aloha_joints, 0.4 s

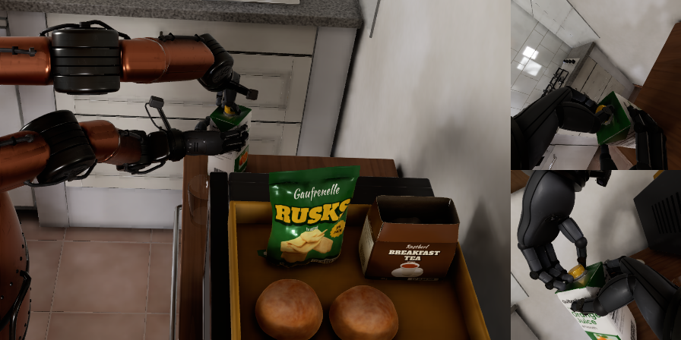R joints -35 107 15 50 18 -61 37, 557 348 1024, 54 82 -19, 84 -53 13, 58, tips 18 3 105, 17 74 105, 3 74 105, -9 74 102. L joints -31 80 -79 92 47 27 34, 553 362 1058, 2 1 -100, -31 -95 -1, 2, tips 36 -35 98, 14 -55 104, 4 -44 101, -11 -51 102. Torso joints 292. Camera 462 -847 2019, 10 73 -68, 99 -5 9
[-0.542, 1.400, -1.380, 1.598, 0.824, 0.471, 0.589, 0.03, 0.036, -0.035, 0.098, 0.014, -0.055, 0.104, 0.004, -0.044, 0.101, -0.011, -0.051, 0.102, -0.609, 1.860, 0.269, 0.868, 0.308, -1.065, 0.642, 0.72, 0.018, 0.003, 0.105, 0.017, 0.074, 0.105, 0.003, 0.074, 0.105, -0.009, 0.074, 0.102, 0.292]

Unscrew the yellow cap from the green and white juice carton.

[-0.534, 1.393, -1.375, 1.592, 0.823, 0.481, 0.586, 0.00, 0.031, -0.042, 0.096, 0.016, -0.047, 0.103, 0.003, -0.043, 0.101, -0.011, -0.050, 0.102, -0.608, 1.868, 0.277, 0.860, 0.322, -1.055, 0.639, 0.54, 0.021, 0.050, 0.091, 0.017, 0.049, 0.102, 0.003, 0.060, 0.103, -0.010, 0.068, 0.102, 0.292]
